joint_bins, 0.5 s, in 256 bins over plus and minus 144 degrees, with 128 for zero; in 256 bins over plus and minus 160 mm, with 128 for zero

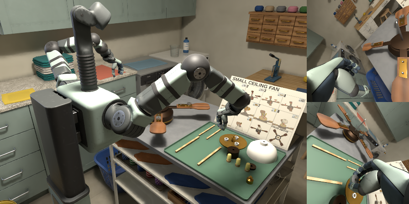R joints 145 29 -23 90 -40 -40 -65, 504 -347 162, 1 0 -100, 53 85 0, 19, tips 12 22 104, 17 54 105, 3 54 106, -11 49 102. L joints 170 62 44 123 79 -9 -28, 426 330 282, 0 0 -100, -99 -17 0, 48, tips 13 -9 104, 17 -70 106, 4 -70 105, -10 -71 103. Torso joints 726. Base. Camera -361 -785 712, 63 65 -42, 71 -70 -1

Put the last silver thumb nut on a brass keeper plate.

133 122 134 131 125 121 129 14 128 128 128 128 128 128 128 128 128 128 128 128 128 128 128 128 128 128 128 152 128 128 128 128 128 128 128 128 128 128 128 128 128 128 128 128
